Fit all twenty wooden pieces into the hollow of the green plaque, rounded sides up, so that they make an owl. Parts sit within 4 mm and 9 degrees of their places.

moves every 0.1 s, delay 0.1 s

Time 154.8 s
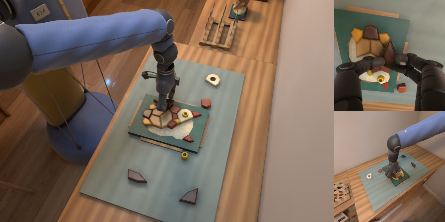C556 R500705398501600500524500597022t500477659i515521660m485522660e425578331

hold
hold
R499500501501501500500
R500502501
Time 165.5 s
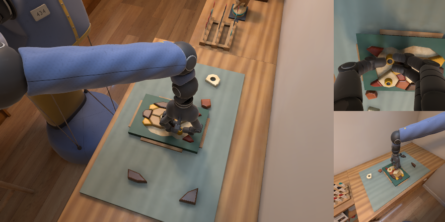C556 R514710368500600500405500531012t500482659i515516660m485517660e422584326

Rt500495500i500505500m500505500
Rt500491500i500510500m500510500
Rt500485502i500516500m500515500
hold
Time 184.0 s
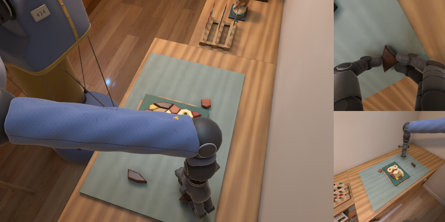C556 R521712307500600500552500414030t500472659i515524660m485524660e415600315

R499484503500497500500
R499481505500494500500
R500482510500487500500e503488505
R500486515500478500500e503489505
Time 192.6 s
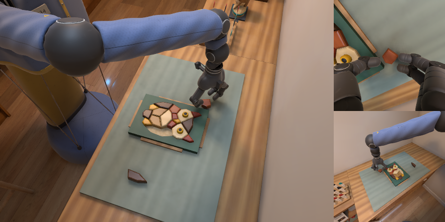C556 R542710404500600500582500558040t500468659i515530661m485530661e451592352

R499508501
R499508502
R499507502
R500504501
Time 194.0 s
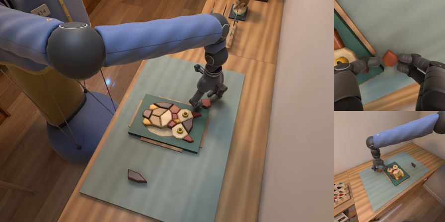C556 R542713404500600500582500558040t500468659i515531661m485530661e451594352

R499492501
hold
R500498502
hold
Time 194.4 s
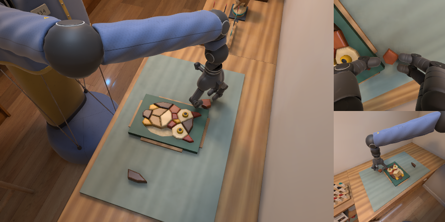C556 R542710404500600500582500558040t500468659i515531661m485530661e451593351

hold
R499500501500499500500
R499502501
R500505501
R500506502
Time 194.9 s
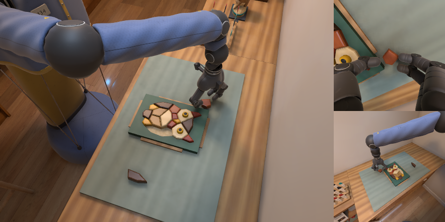C556 R542711404500600500581500558040t500468659i515531661m485530661e451593351

R499507502e503504503
R499506501
R499504501
R500502501
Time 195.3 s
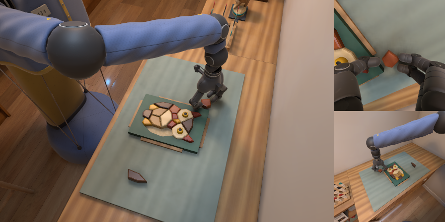C556 R542714404500600500581500558040t500468659i515531661m485530661e451594352

hold
hold
R500498501
R500496501
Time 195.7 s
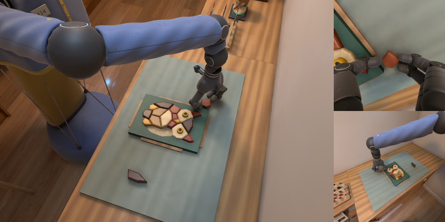C556 R542715404500600500581500558040t500468659i515531661m485530661e452594352

R500492501
R499489502
R499489502
R499492501
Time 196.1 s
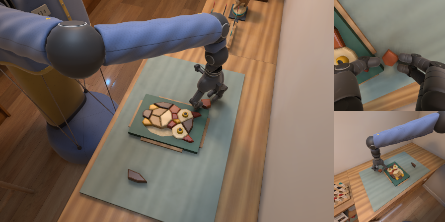C556 R542712404500600500581500558040t500468659i515531661m485530661e451593352

hold
hold
hold
R499497502
R499495502500499500500
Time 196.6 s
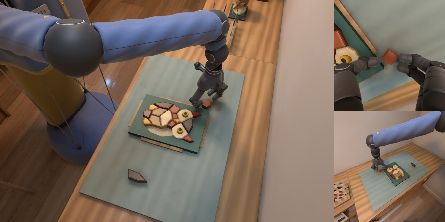C556 R542711404500600500581500558040t500468659i515531661m485530661e451592352

R500492501500497500500
R500491501500494500500
R500492501500486500500
R500494502500478500500
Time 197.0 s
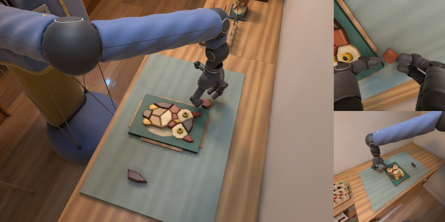C556 R542708404500600500579499562040t500468659i515531661m485530661e450591352

R500496502500469500500e502487509
R500498502500461500500
R500498501499456500500
R499499501500453500500
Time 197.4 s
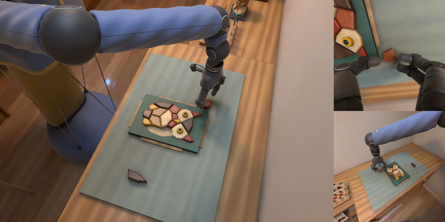C556 R542707404500600500546500589040t500468659i515531661m485530661e450585355

R500498502500452500500e501484512
R500498502500452500500
R500498502500452500500e502483515
R499499501500453500500
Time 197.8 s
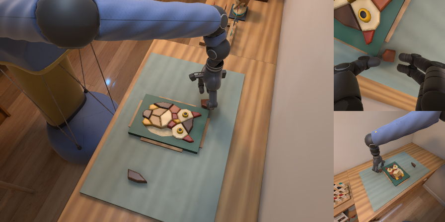C556 R542707404500600500479500598040t500468659i515531661m485530661e450578359

R500499502500453500500
R500499502500453500500e501485515
R500500502501453500500
R499501502501455500500
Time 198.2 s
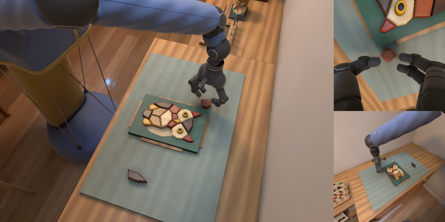C556 R542707404500600500421500562040t500468659i515531661m485530661e450571366

R500504501500462499500e503501505
R500505501500470499500e503511495
R500505501500479500500e504516492
R500503501500487500500e503512494
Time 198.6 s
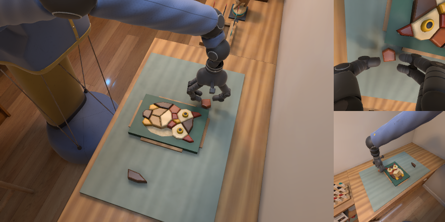C556 R542709405500600500401500510040t500468659i515531661m485530661e451569368

R499502502500494500500
hold
hold
R500498501
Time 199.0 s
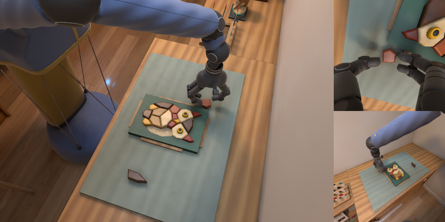C556 R542710405500600500400500498040t500468659i515531661m485530661e451571366

hold
hold
R500500501e502509496
R500502502e503514493
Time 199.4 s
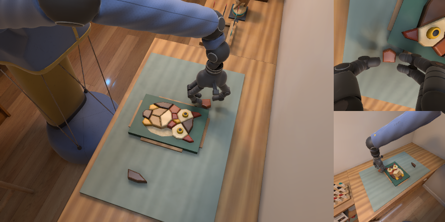C556 R542710404500600500400500498040t500468659i515531661m485530661e451571366

R500505501e504516493
R499507502e504516494
R499508502
R499507501
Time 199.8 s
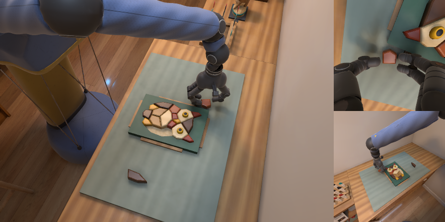C556 R542713405500600500400500498040t500468659i515531661m485530661e452576363

R500505501
hold
hold
R499499501
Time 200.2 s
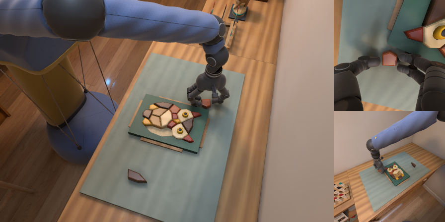C556 R542715405500600500400500498040t500468659i515531661m485530661e452578363

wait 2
Rt500505499i500495499m500495499
Rt500506499m500494499
Rt500505500i500494500
Rt500503500i500495500m500496500
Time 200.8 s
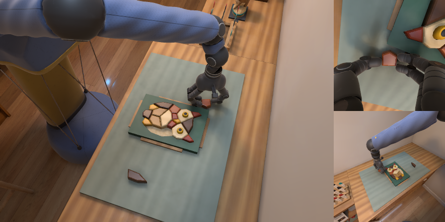C556 R542715405500600500400500498032t500472658i515527660m485526660e452578363

R500497501t500498500i500501500m500499500
R500495501t500503497i500497498m500496498
R500493502t500508495i500493496m500492496
R499491502t500512495i500490496m500490496
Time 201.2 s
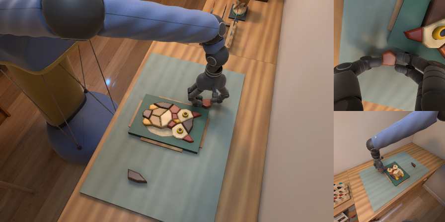C556 R542714405500600500400500498029t500473657i515525659m485523659e452578363

Rt500509498
Rt500497504i500503503m500504503
Rm500507504
hold
